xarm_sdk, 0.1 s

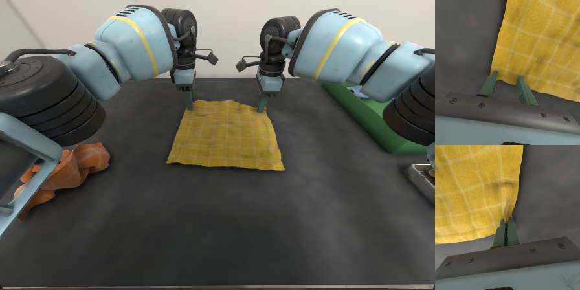R 683 -150 14, 0 0 -100, 100 0 0, 2. L 701 95 25, 0 -1 -100, -100 -1 0, 41. Base. Head 0 49. Camera 250 0 311, 66 0 -75, 0 -100 0
right.set_servo_cartesian([682.8, -149.8, 13.8, 179.8, -0.2, 90.0])
right.set_gripper_position(19)
left.set_servo_cartesian([701.1, 94.6, 24.7, 179.8, -0.4, -89.6])
left.set_gripper_position(316)
base.move(0.0, 0.0, 0.0)
head.move(0.0, 48.7)

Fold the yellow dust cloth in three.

right.set_servo_cartesian([682.7, -149.6, 11.8, 180.1, -0.2, 90.1])
right.set_gripper_position(0)
left.set_servo_cartesian([701.7, 94.8, 25.1, 179.7, -0.3, -89.6])
left.set_gripper_position(374)
base.move(0.0, -0.1, 0.0)
head.move(0.1, 48.6)
